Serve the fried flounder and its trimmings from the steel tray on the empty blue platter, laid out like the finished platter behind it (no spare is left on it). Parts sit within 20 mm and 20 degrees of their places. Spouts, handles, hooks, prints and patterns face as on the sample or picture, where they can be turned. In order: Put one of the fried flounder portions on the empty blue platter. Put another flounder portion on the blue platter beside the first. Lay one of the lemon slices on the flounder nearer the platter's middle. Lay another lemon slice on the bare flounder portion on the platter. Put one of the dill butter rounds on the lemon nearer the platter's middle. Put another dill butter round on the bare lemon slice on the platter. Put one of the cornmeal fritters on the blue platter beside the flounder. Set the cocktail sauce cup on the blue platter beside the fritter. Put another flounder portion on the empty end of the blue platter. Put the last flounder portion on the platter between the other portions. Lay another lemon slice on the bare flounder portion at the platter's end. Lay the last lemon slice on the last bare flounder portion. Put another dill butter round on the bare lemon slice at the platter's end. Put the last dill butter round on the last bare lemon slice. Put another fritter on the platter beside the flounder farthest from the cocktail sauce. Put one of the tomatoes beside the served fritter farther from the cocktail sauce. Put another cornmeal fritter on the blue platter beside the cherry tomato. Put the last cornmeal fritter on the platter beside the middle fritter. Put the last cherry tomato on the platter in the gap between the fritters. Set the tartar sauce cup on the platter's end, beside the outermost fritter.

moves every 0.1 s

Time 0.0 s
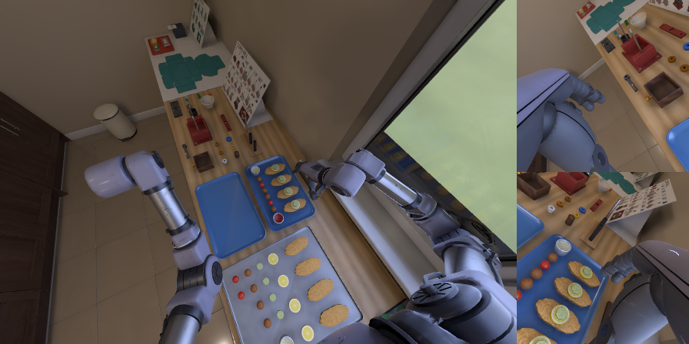C560 R544652323500600500457500590096t515488623i526605624m505606625r484606622l460602603e626614264 L414629317500600500543500410096t515512623i526395624m505394625r484394622l460398603e463627244

hold
R500497500 L500497500
R500490500e500491500 L500490500e500491500
R500482500e500482500 L500482500e500482500
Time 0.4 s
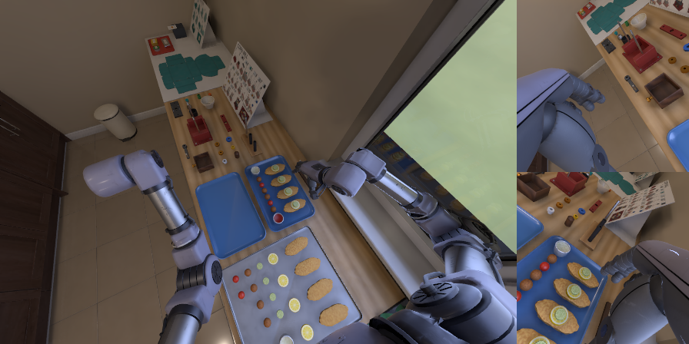C561 R541655322500600500458500591096t515488623i526605624m505606625r484606622l460602603e623618263 L411632317500600500542500409096t515512623i526395624m505394625r484394622l460398603e459632243

R500476500e500477501 L500476501e500477501
R500476500e501477502 L500476500e500478502
R500478500e500479501 L500478500e500479501
R500480500e500480499 L500480500e500480499
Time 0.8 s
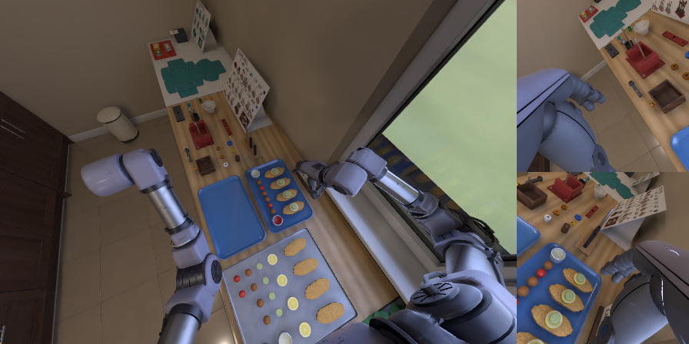C562 R544654324500600500458500591096t515488623i526605624m505606625r484606622l460602603e626618266 L414631319500600500542500409096t515512623i526395624m505394625r484394622l460398603e462632246

R500486500e498484496 L500486500e501482497
hold
hold
hold
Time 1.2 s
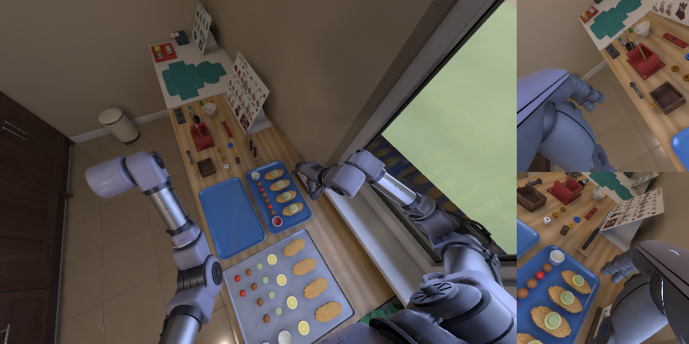C561 R545654322500600500459500591096t515488623i526605624m505606625r484606622l460602603e626616262 L415631319500600500541500409096t515512623i526395624m505394625r484394622l460398603e462630245

hold
hold
hold
B499505496
B499514490
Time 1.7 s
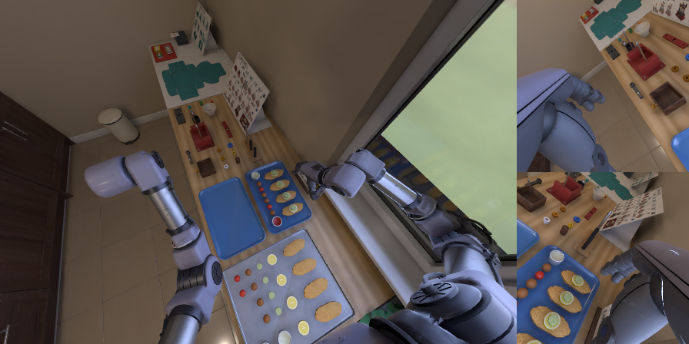C561 R545654322500600500459500591096t515488623i526605624m505606625r484606622l460602603e626616261 L415631319500600500541500409096t515512623i526395624m505394625r484394622l460398603e462629245

B498524483
B497532476
B496540470
B496547466
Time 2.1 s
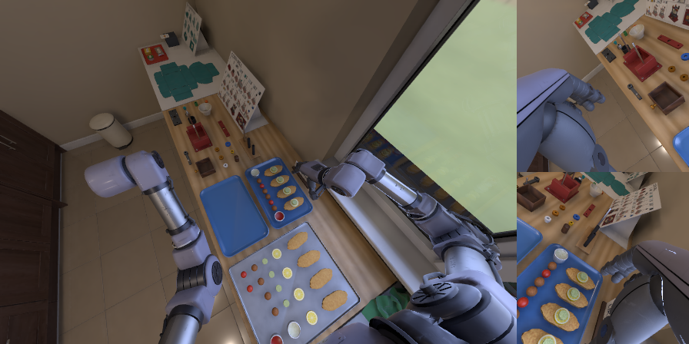C561 R542654324500600500459500591096t515488623i526605624m505606625r484606622l460602603e623616263 L412631321500600500541500409096t515512623i526395624m505394625r484394622l460398603e459629246

B496555460
B496559457
B496563453
B496566451
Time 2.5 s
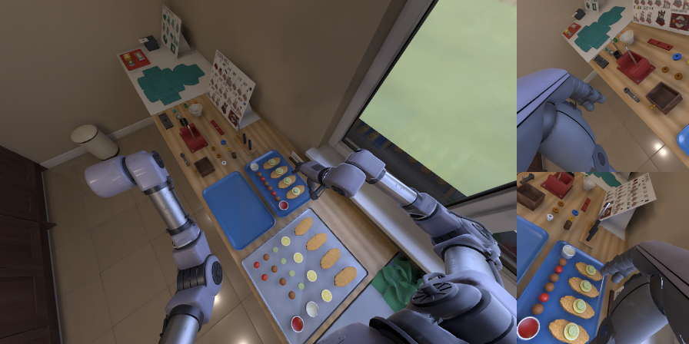C561 R545654322500600500459500591096t515488623i526605624m505606625r484606622l460602603e626616261 L415631319500600500541500409096t515512623i526395624m505394625r484394622l460398603e462629244

B496570449
B496570449
B496569449
B496567450
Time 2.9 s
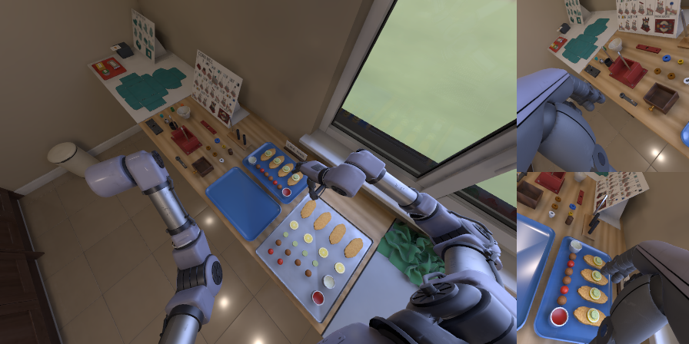C561 R545656325500600500459500591096t515488623i526605624m505606625r484606622l460602603e626617264 L415632322500600500541500409096t515512623i526395624m505394625r484394622l460398603e462631247

B496564453
B496560456
B496555459
B496547465
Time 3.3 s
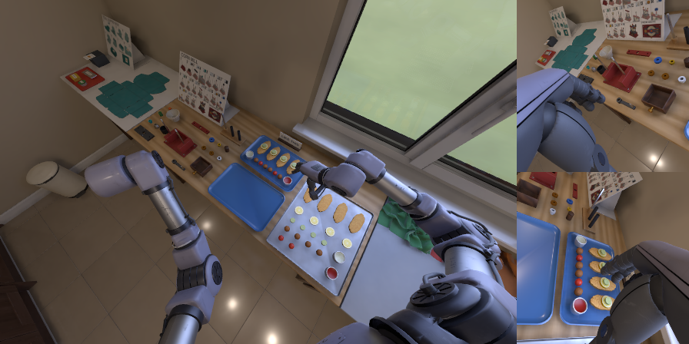C562 R546654315500600500460500591096t515488623i526605624m505606625r484606622l460602603e627615254 L416630313500600500540500409096t515512623i526395624m505394625r484394622l460398603e463629238

B496541469
B497534475
B498525481
B499516488
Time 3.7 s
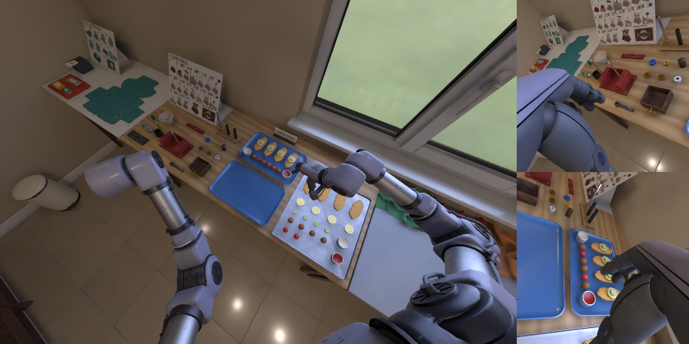C561 R543655322500600500458500591096t515488623i526605624m505606625r484606622l460602603e625617262 L413632317500600500542500409096t515512623i526395624m505394625r484394622l460398603e461630243

B499507495
hold
hold
hold
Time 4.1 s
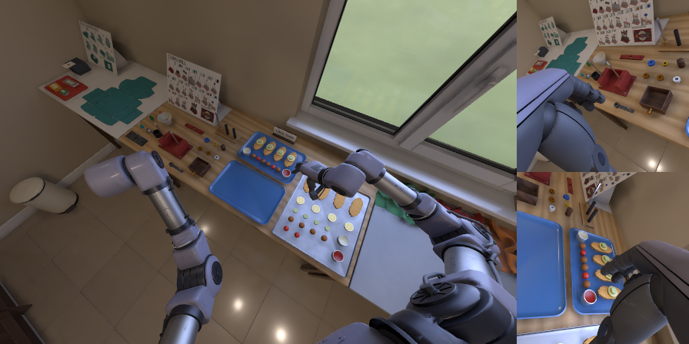C561 R543653321500600500458500591096t515488623i526605624m505606625r484606622l460602603e625615262 L413630316500600500542500409096t515512623i526395624m505394625r484394622l460398603e461628243

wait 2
Rr500499500
Rr502482501l501495503
Rr504452489l507468506
Rr505438461l512441488
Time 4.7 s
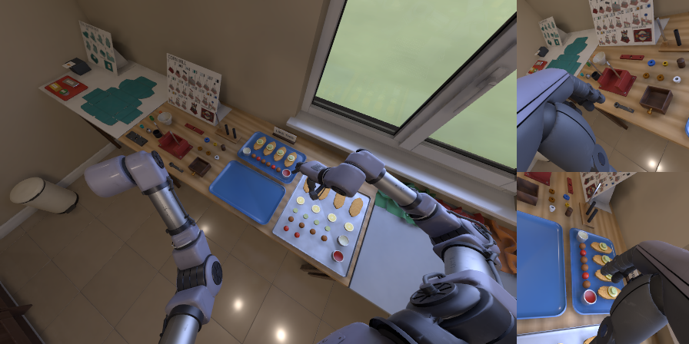C561 R542653321500600500458500591096t515488623i526605624m505606625r486583622l463592608e625615262 L413630316500600500542500409096t515512623i526395624m505394625r484394622l460398603e461628243

Rr503457449l511445461
Rr501483458l505471452
Rr500498484l501494469
Rr500499494l500500491
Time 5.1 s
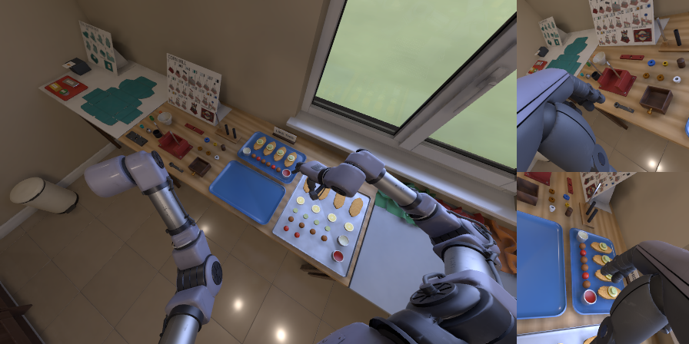C561 R542653321500600500458500591096t515488623i526605624m505606625r489540569l473537563e625615262 L413630316500600500542500409096t515512623i526395624m505394625r484394622l460398603e461628243

Rr500500497l500500497
hold
R498500498499500501500
R496501495497500503500
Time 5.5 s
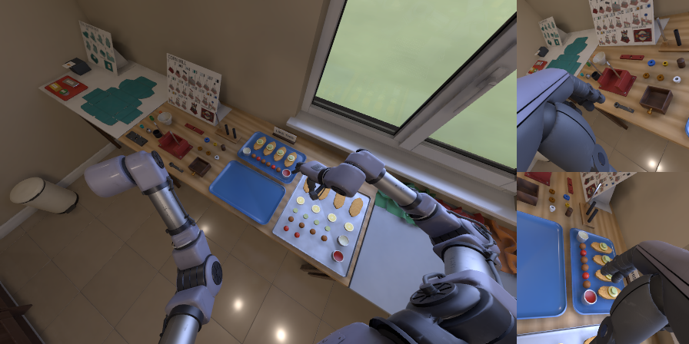C561 R542653321500600499458500591096t515488623i526605624m505606625r489540566l473537560e625615262 L413630316500600500542500409096t515512623i526395624m505394625r484394622l460398603e461628243

R494501493495500505500
R493500491494500506500
R490499489493500508500
R488499487491500510500
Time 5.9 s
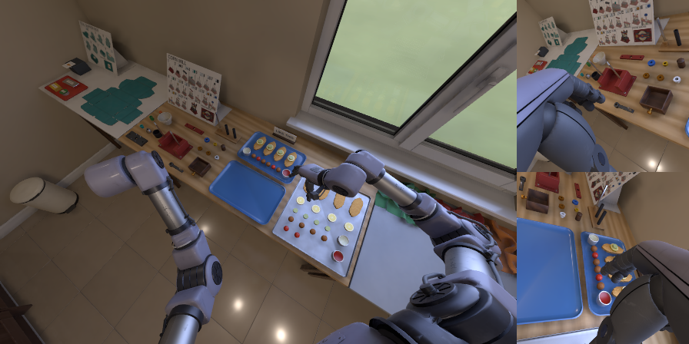C561 R539653318492599492457504590096t515488623i526605624m505606625r489540566l473537560e625615262 L413630316500600500542500409096t515512623i526395624m505394625r484394622l460398603e461628243

R487497485489501511500
R485495484488501513500
R484493484486502515500
R484490484485503516500
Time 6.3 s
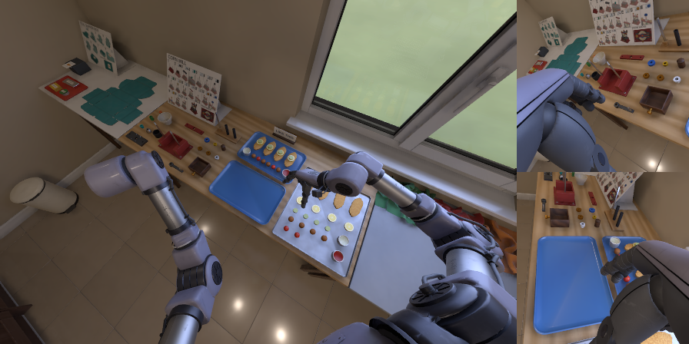C561 R531651309471592474458513590096t515488623i526605624m505606625r489540566l473537560e626615261 L413630316500600500542500409096t515512623i526395624m505394625r484394622l460398603e461628243

R484486484483504517500
R484482486481506519500
R485478489481507520500
R486475493479508521500
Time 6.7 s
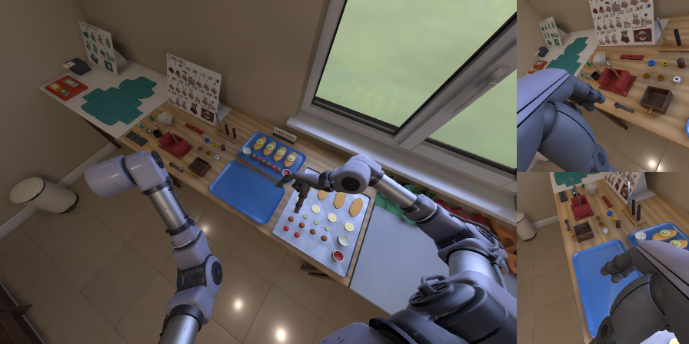C561 R523642303446571455460525588096t515488623i526605624m505606625r489540566l473537560e627614259 L413630316500600500542500409096t515512623i526395624m505394625r484394622l460398603e461628243

R488472498477510522500
R491469504476511522500
R496467510474513523500
R500466518473515524500
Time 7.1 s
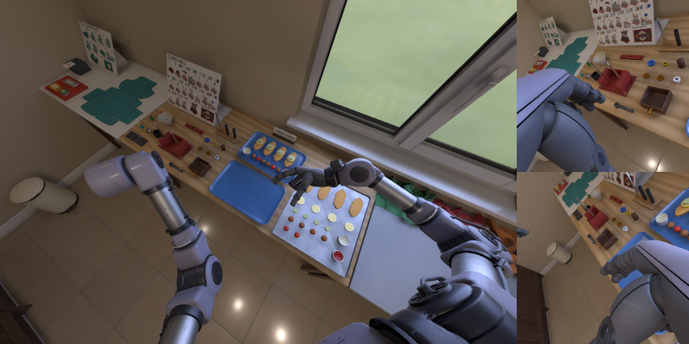C561 R519627304420530448463543582096t515488623i526605624m505606625r489540566l473537560e628614257 L413630316500600500542500409096t515512623i526395624m505394625r484394622l460398603e461628243

R505468525472517523500
R511472533470518523500
R518475541468520524500
R525482546468521523500
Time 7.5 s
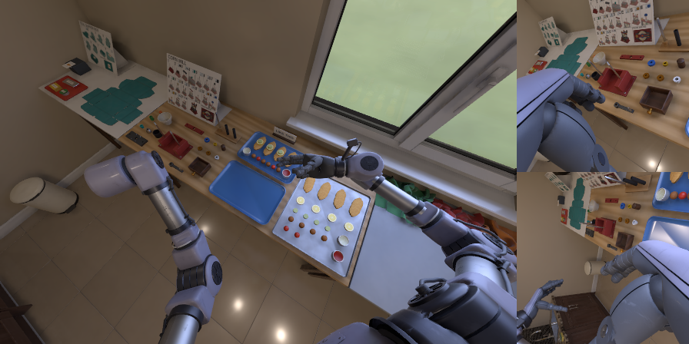C561 R523613319407480470464565567096t515488623i526605624m505606625r489540566l473537560e629614255 L413630316500600500542500409096t515512623i526395624m505394625r484394622l460398603e461628243

R531490548467522522500
R536497549463522523500
R537505543460520524500
R538512539455519526500
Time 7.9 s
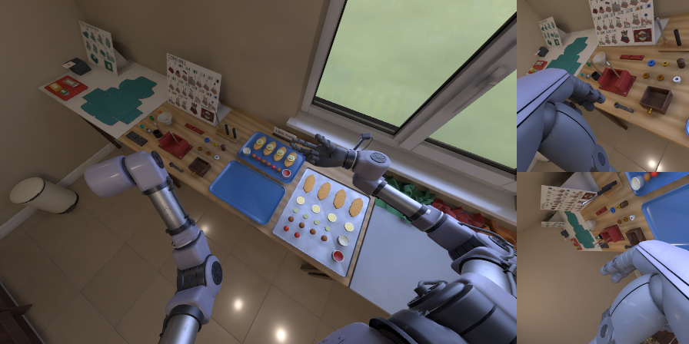C561 R538609341418446519456581539096t515488623i526605624m505606625r489540566l473537560e631612252 L413630316500600500542500409096t515512623i526395624m505394625r484394622l460398603e461628243

R536520532453517527500
R533525527453516526500
R532529525453516525500
R528532521457516521500e507486502
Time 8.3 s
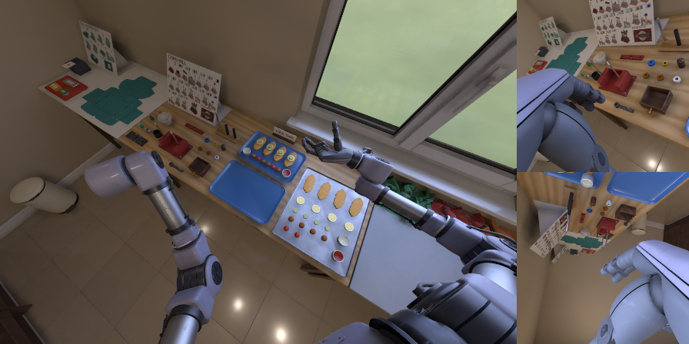C561 R554620356450453573430571497096t515488623i526605624m505606625r489540566l473537560e634608250 L413630316500600500542500409096t515512623i526395624m505394625r484394622l460398603e461628243

R525537517457517519500e507485504
R523540512458516516500e506484506
R525545507459516514500
R530550503460518511500
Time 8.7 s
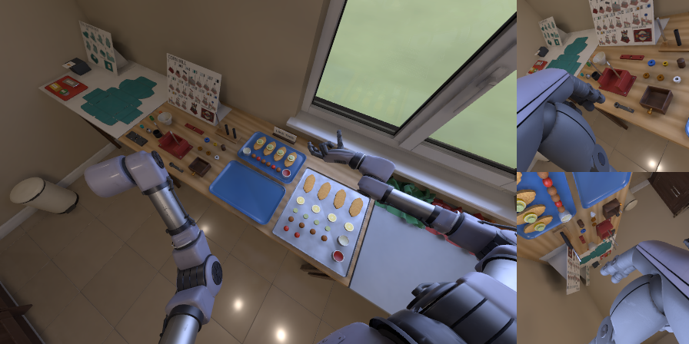C561 R567639362478500598412542480096t515488623i526605624m505606625r489540566l473537560e637601253 L413630316500600500542500409096t515512623i526395624m505394625r484394622l460398603e461628243

R535552499462519509500
R540552496464520508500
R542549492466520508500
R542545487468520507500
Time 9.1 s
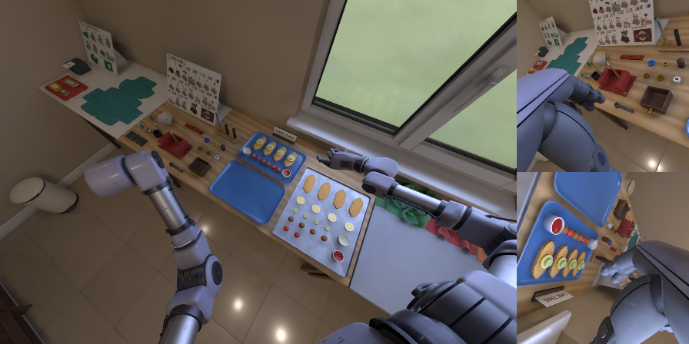C561 R584663360502550587403521490096t515488623i526605624m505606625r489540566l473537560e638597255 L413630316500600500542500409096t515512623i526395624m505394625r484394622l460398603e461628243

R540540484470520507500
R533533481472519508500
R528528479474517508500
R524523478476516508500
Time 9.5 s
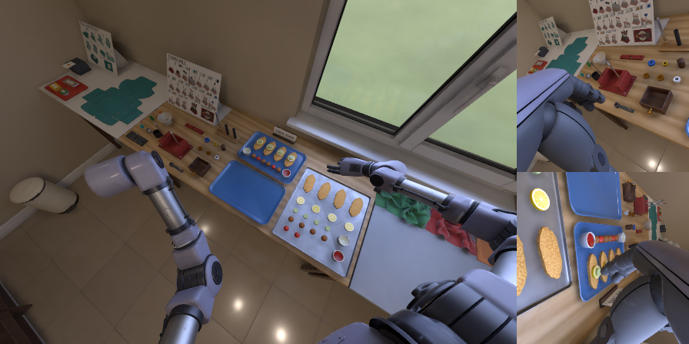C561 R598679352514579560401510509096t515488623i526605624m505606625r489540566l473537560e638594257 L413630316500600500542500409096t515512623i526395624m505394625r484394622l460398603e461628243

R518517478478515508500
R515513479480514508500
R511509482482513508500
R508506484484512508500
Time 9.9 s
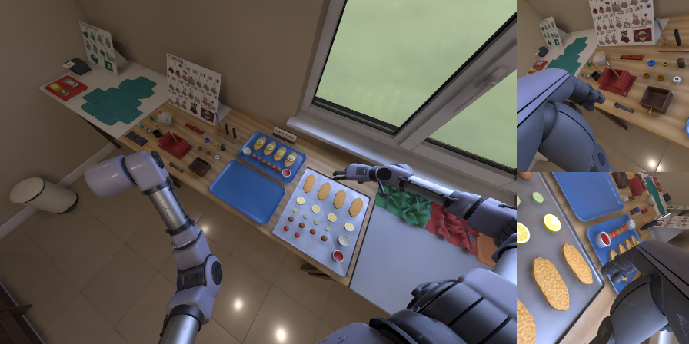C561 R606686341513595529404504528096t515488623i526605624m505606625r489540566l473537560e638591259 L413630316500600500542500409096t515512623i526395624m505394625r484394622l460398603e461628243

R505504486486510507500
R504502487488509506500
R502501490491507505500
R502500493492506505500
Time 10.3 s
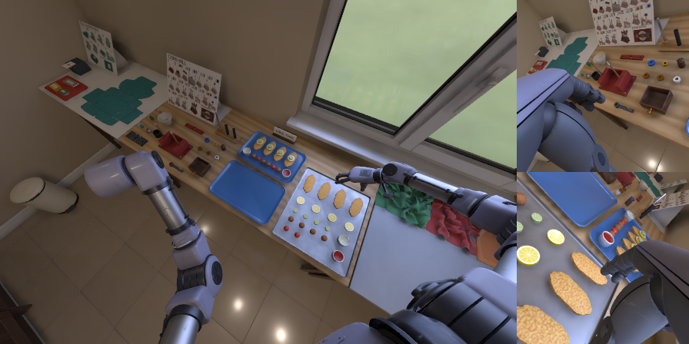C561 R608688334505600507410501543096t515488623i526605624m505606625r489540566l473537560e639589260 L413630316500600500542500409096t515512623i526395624m505394625r484394622l460398603e461628243

R501500494494505504500
R501499496496503503500
R500499497497502502500
hold
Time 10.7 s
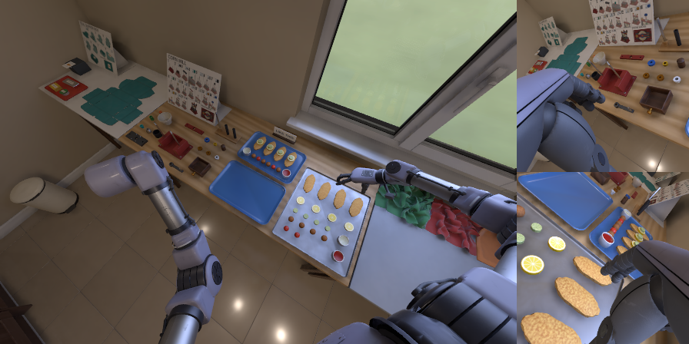C561 R608688332500600500412500548096t515488623i526605624m505606625r489540566l473537560e638589260 L413630316500600500542500409096t515512623i526395624m505394625r484394622l460398603e461628243

R500500500
hold
hold
R500506500t500501500i500499500m500499500
R500513500t500504501i500496501m500496500
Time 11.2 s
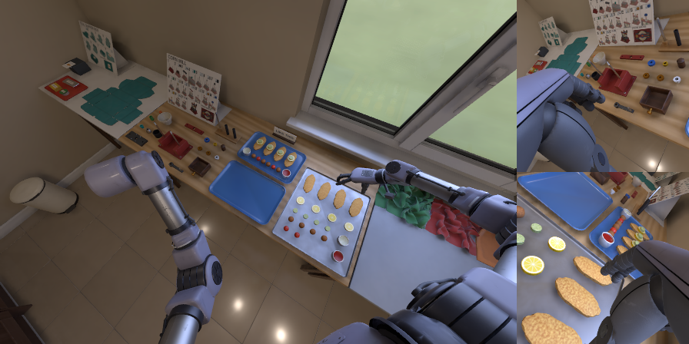C561 R608689332500600500412500548096t515488623i526605625m505606625r489540566l473537560e638591259 L413630316500600500542500409096t515512623i526395624m505394625r484394622l460398603e461628243

R500523499t500507501i499493501m500493500
R501529500t500509501i499491501m500490500
R500533500i499490500m500489500
R499533500t500505500i500496500m500495500
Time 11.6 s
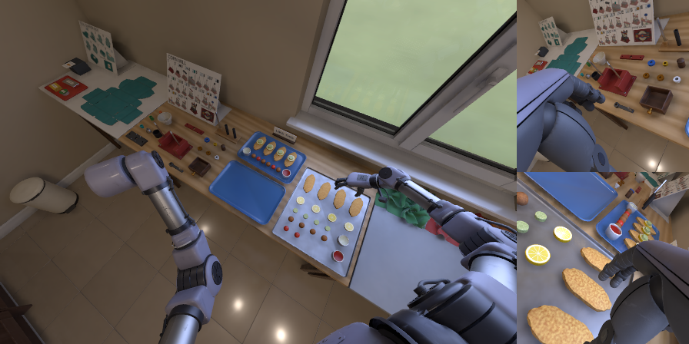C561 R608701332499600500412500548082t515497624i525594626m505595625r489540566l473537560e632609255 L413630316500600500542500409096t515512623i526395624m505394625r484394622l460398603e461628243

R500525501t500505500i500497500m500495500
R500516500m500498500
R500508500t500513501i500494500m500493500r500500498l500500498
R500503500t500501500i500499500m500499500r500501500l500500499
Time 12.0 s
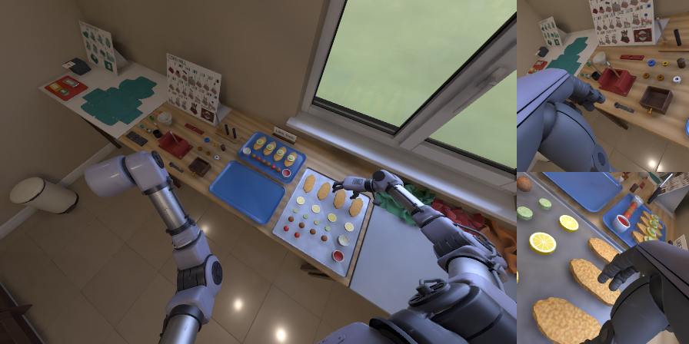C561 R608709332500600500412500548071t515504625i524590626m505590625r489540566l473537559e626618254 L413630316500600500542500409096t515512623i526395624m505394625r484394622l460398603e461628243

Rr500500501l500500501
Rr500500501l500500501
hold
hold
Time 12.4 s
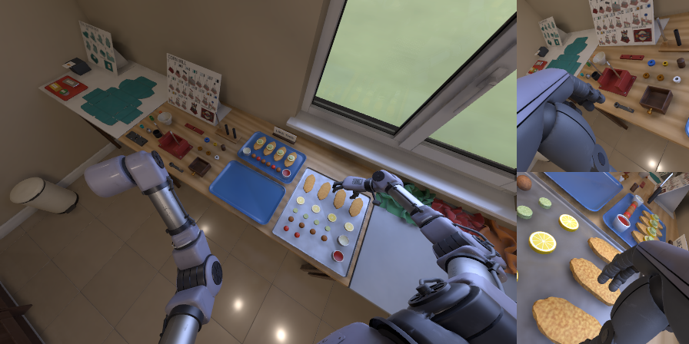C561 R608709332500600500412500548073t515503624i524591626m505590625r489540566l473537560e626618254 L413630316500600500542500409096t515512623i526395624m505394625r484394622l460398603e461628243

R502505498t500504500i500498500m500497500
R503511496t500504500i500497500
R503517494t500502500i500501500m500499500
R503519494t500507500i500498500m500497500r500500499l500500499
